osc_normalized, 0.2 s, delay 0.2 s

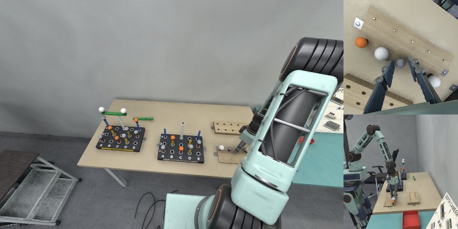R 406 -239 41, 0 0 -100, -70 72 0, 38. Base. Camera -1 140 758, 67 5 -74, 7 -100 0

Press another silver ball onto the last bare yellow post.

[0.004, 0.001, -0.003, 0.000, 0.000, 0.000, 0.45, 0.000, 0.000, 0.000]
